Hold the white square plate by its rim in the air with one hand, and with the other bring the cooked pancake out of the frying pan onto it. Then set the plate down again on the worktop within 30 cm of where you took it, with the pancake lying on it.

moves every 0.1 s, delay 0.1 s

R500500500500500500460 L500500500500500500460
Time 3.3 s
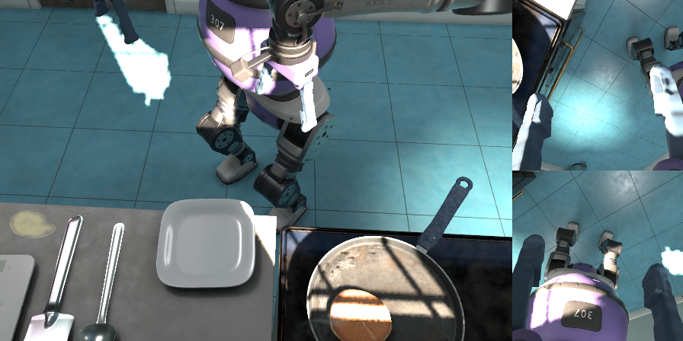C556 R429648438500600500432500574100e394608509 L514648383500600500432500574100e589602408

R502504495497501499460 L500502500501499503460
R506511488493502496460 L501505499503497507460
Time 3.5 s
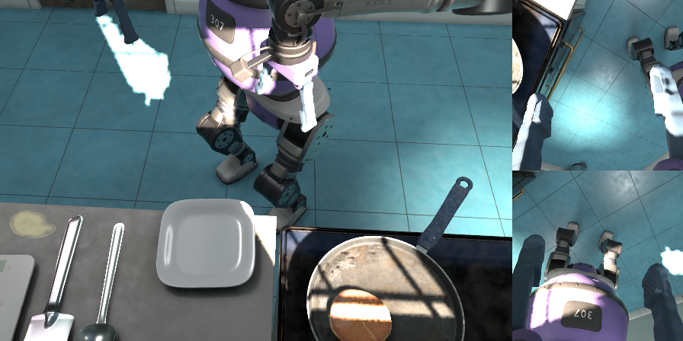C556 R429649437501600498433502574083e394609509 L514648383498600501432498573093e590603407

R509518481490503494460 L500508497505494511460
R510522476488504493460 L498511496505492514460
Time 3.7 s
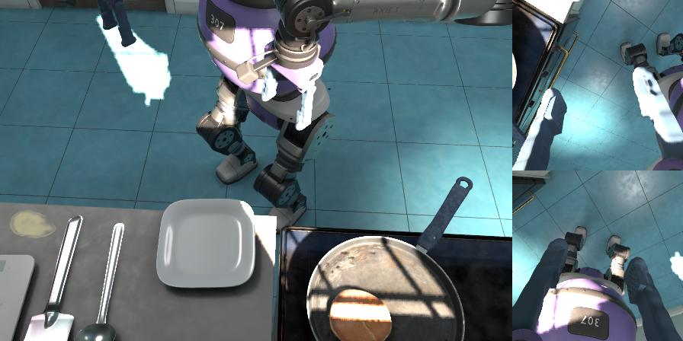C556 R431653433505599491435511575044e393612509 L514650383489599504429490570060e594611406

R511524475486505492472 L494513496504492515460e514549493
R512524475485505492500 L489513495504491514461e510531499
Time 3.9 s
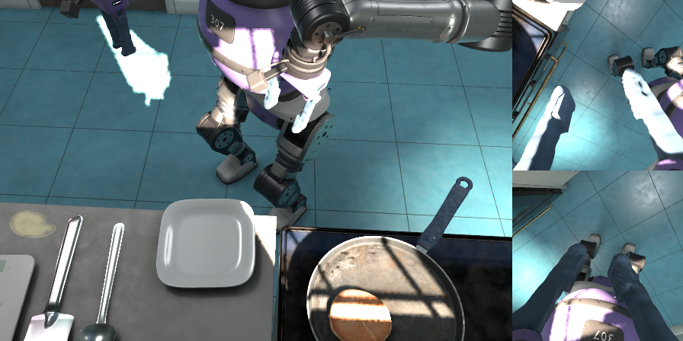C556 R434659427511597480439522576016e391617508 L513653382477597506427479565027e597622405

R512524475485505492500 L482514493503490513500
R512523476485505492500 L475516490500489513500
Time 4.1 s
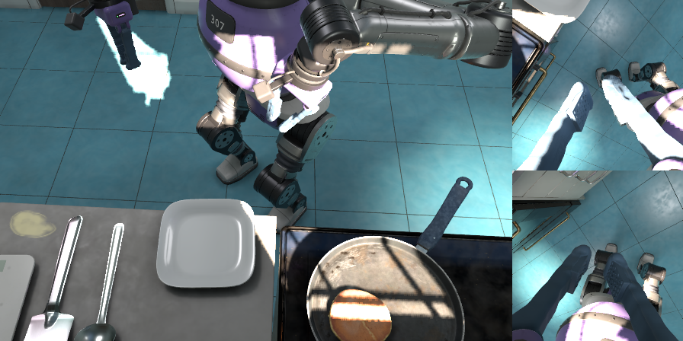C556 R437664422516594469443534575016e389622508 L509656380467594506425470558013e599625405

R512521478486505492500 L470516489498489511500
R510518482488504493500 L468514489496490507500
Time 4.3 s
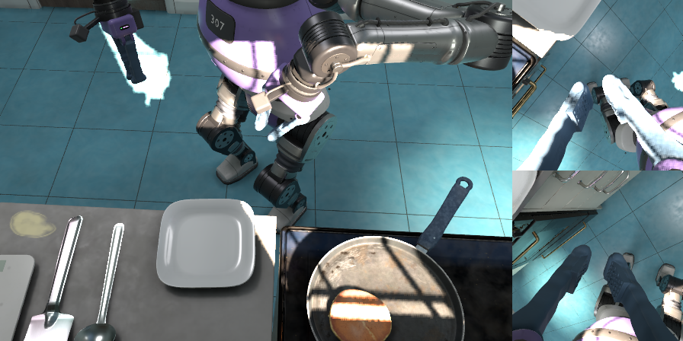C556 R440668417520589459449545573016e388626508 L502659378459591502423464552013e598628404

R508516485490503494500 L468513489495491504500e469563469
R510516484489504494500 L464513487494490502500e453573467
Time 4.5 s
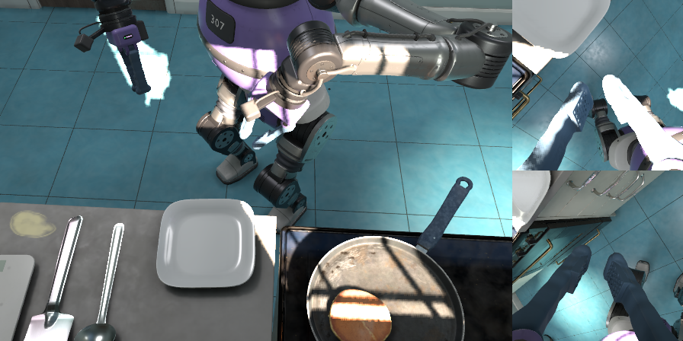C556 R442672414523585452453553570016e387630508 L495662375456590496420463548013e592641397

R512519481487505493500 L458512485493490500500e442558471
R513520481486504493500 L453511486491490498500
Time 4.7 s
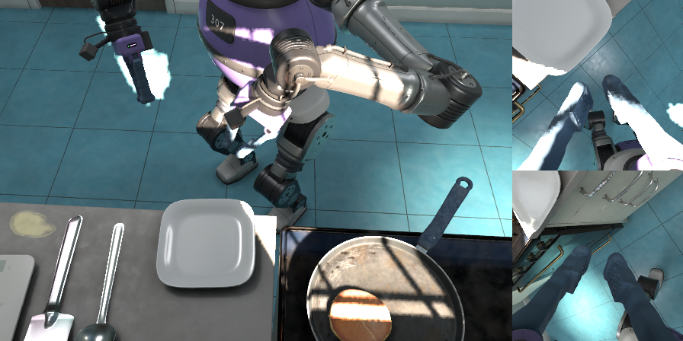C556 R444675410525580445457560568016e387632508 L489665373456589490418464545013e586649394

R514520482486504492500 L451512486490490496500
R516519483485505492500 L451512485489490496500
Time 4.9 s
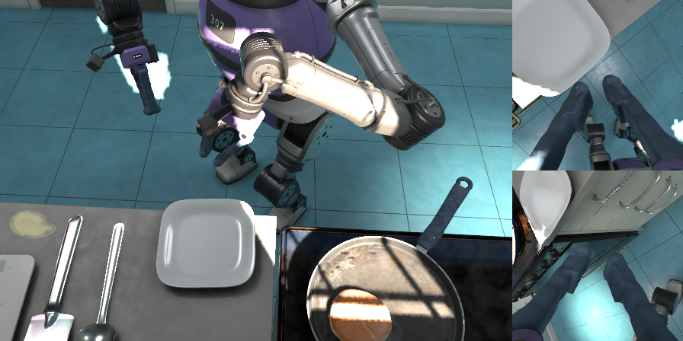C556 R447679406527572437463569562016e387638508 L478667369459589481414469541013e572658388

R516519485485505492500 L452512485489490496500
R516519486485505492500 L452512485490490496500
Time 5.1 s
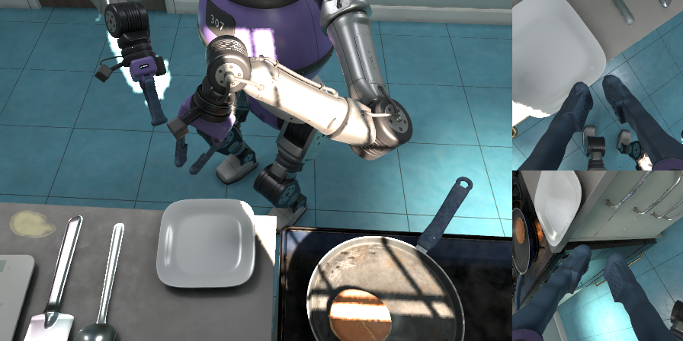C556 R452685402530561426472579554016e388648507 L464670365465589469409477535013e552664384

R516519486485505492500 L452512485490490496500
R517518486486505492500 L453513485490490496500
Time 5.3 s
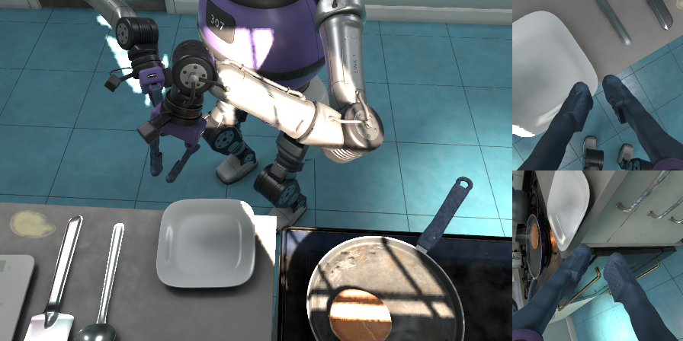C556 R454688400530553421477585548016e388653507 L456672362469588463407481531013e545664383

R516518485487505492500 L453513485489490496500
R512518485489504494500 L453513485489490496500
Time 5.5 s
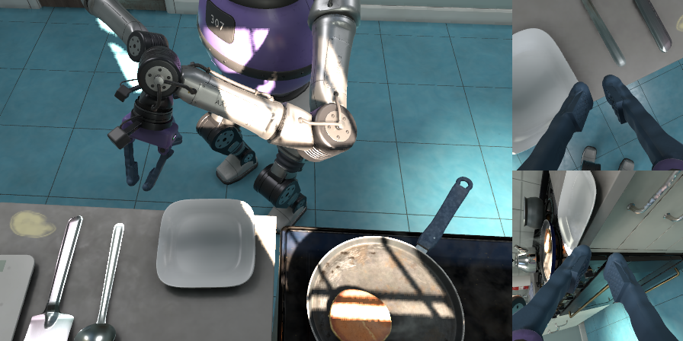C556 R459693396530540414486592538016e394671508 L443676358477585452404487523013e527665384

R508517486494502497500 L452512485490490496500
R504512489 L452512485490490496500e449489516
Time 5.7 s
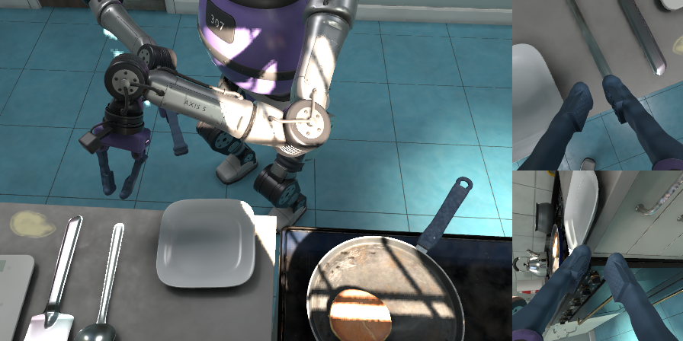C556 R461697392530535411489594533016e399678507 L432678355484582445402492516013e515664387

R502505495499501500500 L453513484490490497500
L456514484490491497500
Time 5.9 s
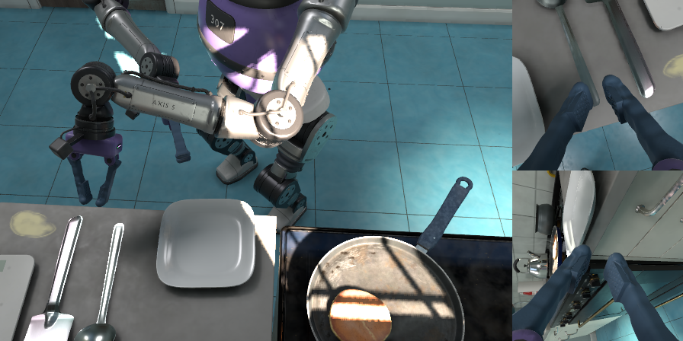C556 R461698391530535411489594533016e400679507 L424680352490579439401495511013e509662389

L462516484491493497500
L473518485494495498500
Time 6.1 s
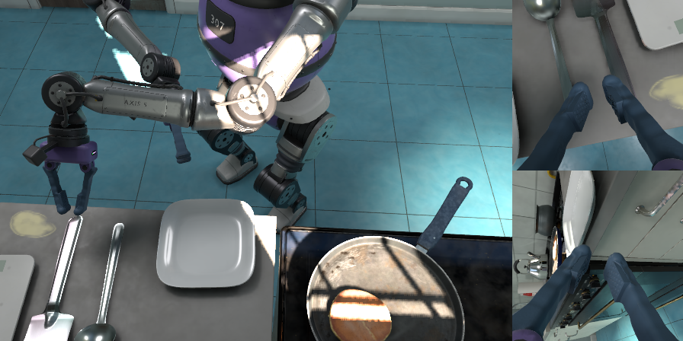C556 R461698391529534411489594532016e401680507 L412684348497574432400499503013e491658398

L488519486
L498516489499500500500
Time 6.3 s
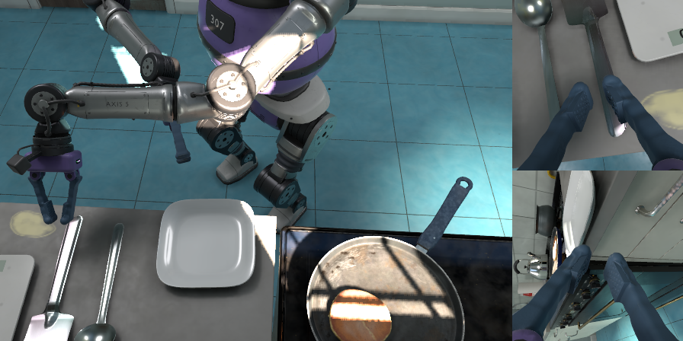C556 R461698391529534411490594533016e401680507 L409687346499572431400500501013e488657401

hold
hold
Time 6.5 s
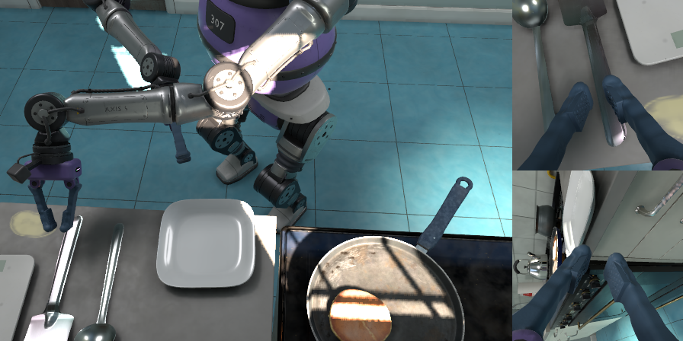C556 R462698391529534411489594533016e401680507 L409690344499572431400500501013e486658402

hold
L501501499
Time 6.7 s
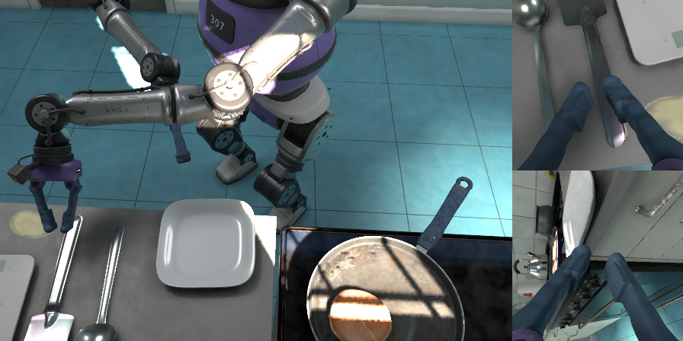C556 R461698391529534411489594533016e401680507 L409690344499572431400500501013e486658402

hold
hold
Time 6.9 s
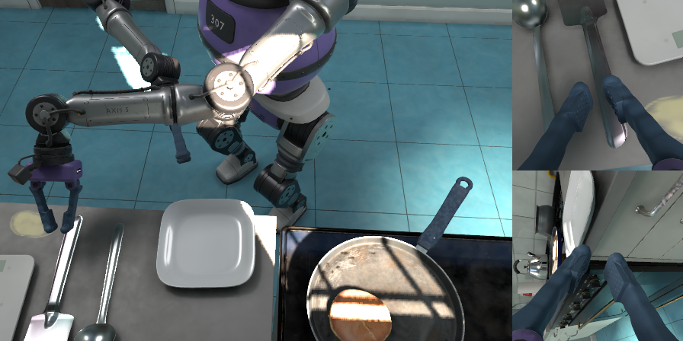C556 R461698391529534411489594533016e401680507 L409690344499572431400500501013e486658402

L500501499
hold
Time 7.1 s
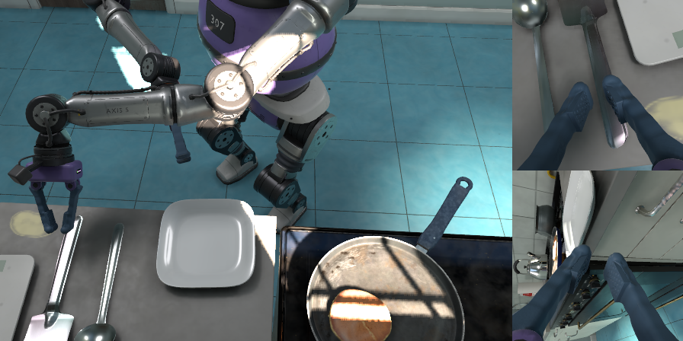C556 R461698391529534411489594533016e401680507 L409691343499572431400500501013e486658402

hold
hold
L500511496
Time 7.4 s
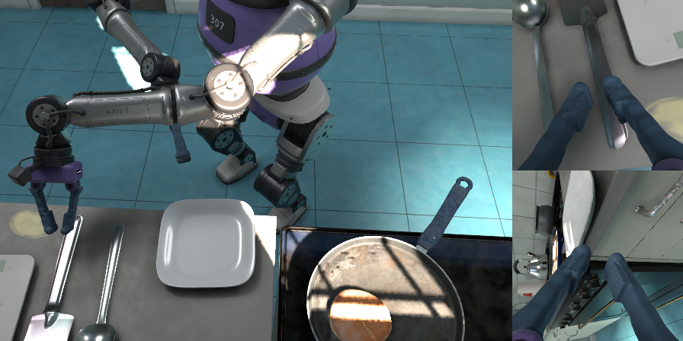C556 R461698391529534411489594533016e401680507 L409691343499572431400500501013e486658402

R499500499 L499522492
L498525491
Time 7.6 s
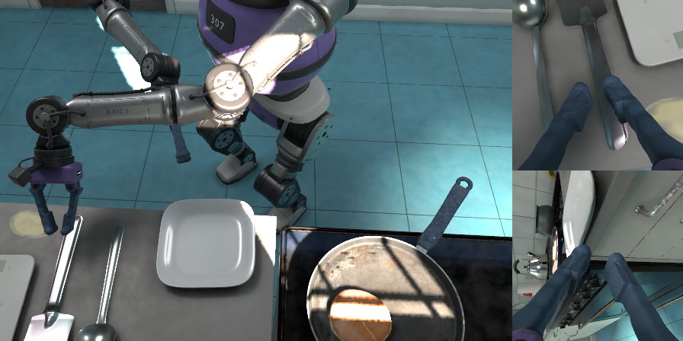C556 R462698391529534411489594533016e401680507 L409694342499572431400500501013e486659403

L498522493
L499518497
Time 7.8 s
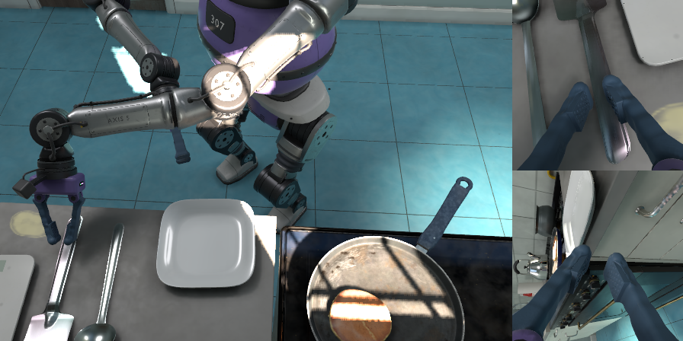C556 R461698391529534411490594533016e401680507 L408699340499572431400500501013e484660405

L500515501
L502508508
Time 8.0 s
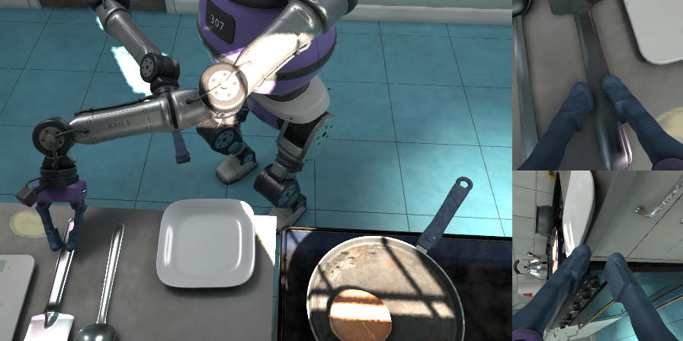C556 R461698391529534411489594533016e401680507 L408703340499572431400500501013e484661406

L506505515
L508505519
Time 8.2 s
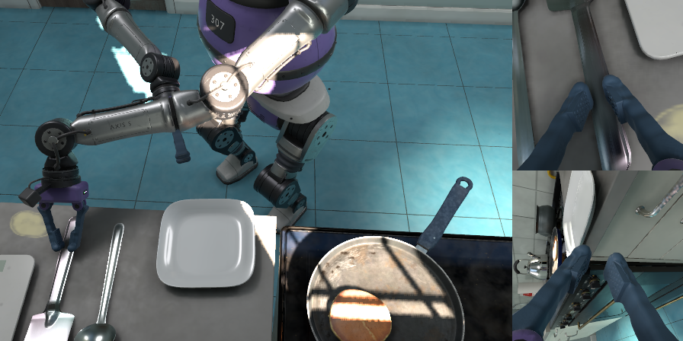C556 R461698391529534411489594532016e401680507 L409703342499572430400500502013e487664404

L510505519
R500500500 L512505519
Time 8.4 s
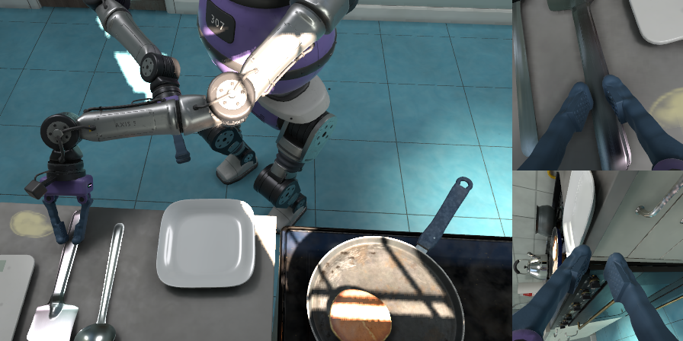C556 R461698391529534411489594533016e401680507 L410703346498571430400499502013e490667402

L514505518
L513505516
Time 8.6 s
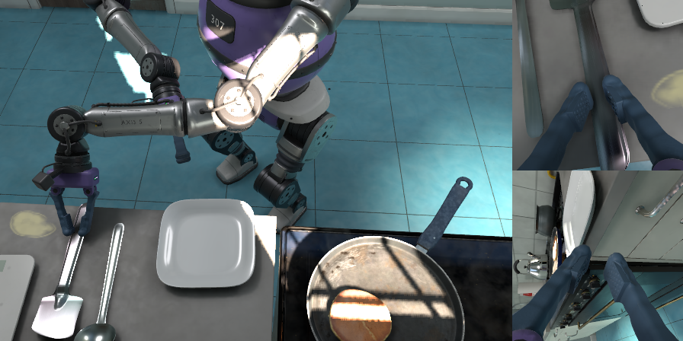C556 R461698391529534411489594533016e401680507 L413703351498571430400499502013e494669400

L512505512
L508505507
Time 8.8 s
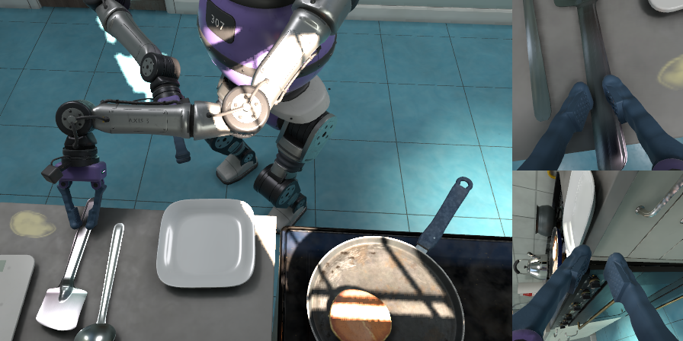C556 R461698391529534411489594533016e401680507 L415704354498571430400499502013e496671399

hold
hold
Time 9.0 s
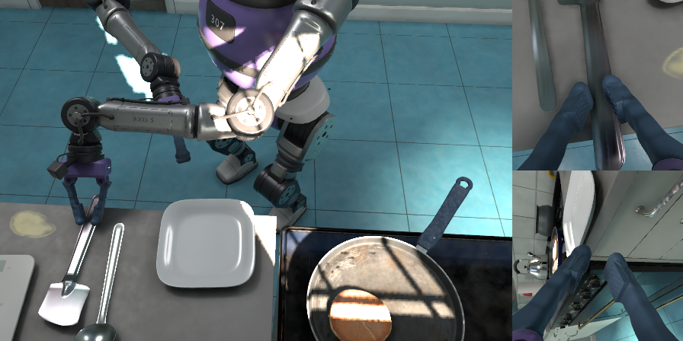C556 R461698391529534411489594532016e401680507 L416704355498571430400499502013e497671399

hold
hold
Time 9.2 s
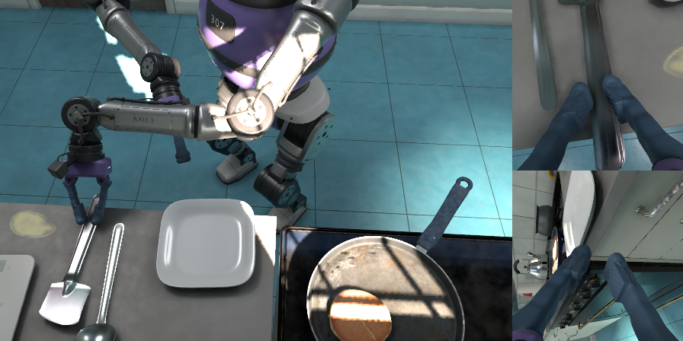C556 R461698391529534411489594532016e401680507 L416704355498572430400499502013e497671399

hold
hold
hold
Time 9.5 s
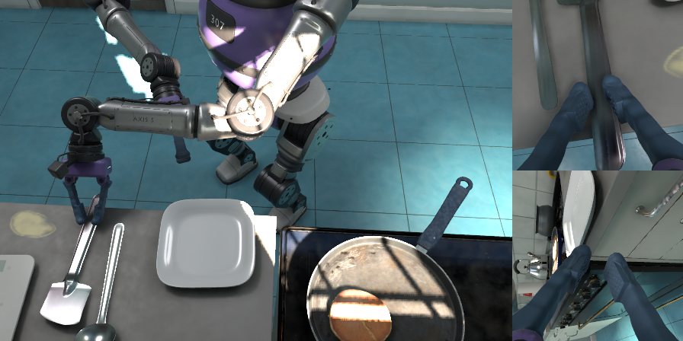C556 R461698391529534411489594533016e401680507 L416704355498572430400499501012e497671399

hold
hold
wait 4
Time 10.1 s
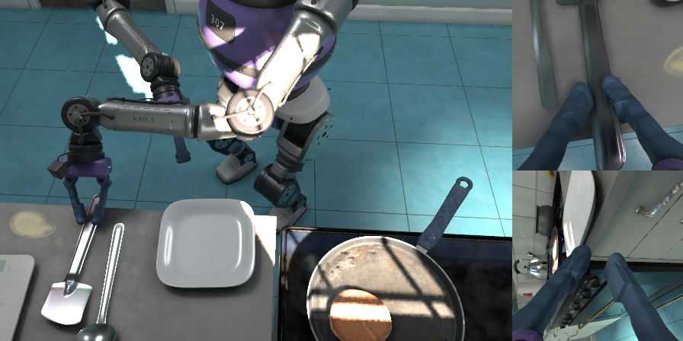C556 R461698391529534411489594532016e401680507 L416704355499572430400499501012e497671399

hold
hold
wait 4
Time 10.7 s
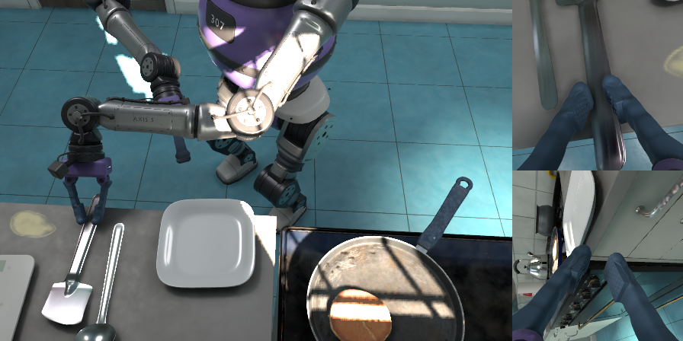C556 R461698391529534411489594532016e401680507 L416704355499572430400499501012e497671399

hold
hold
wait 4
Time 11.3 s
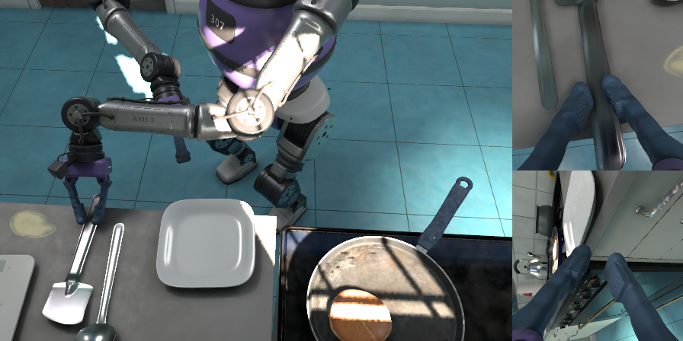C556 R461698391529534411489594532016e401680507 L416704355499572430400499501012e497671399

hold
hold
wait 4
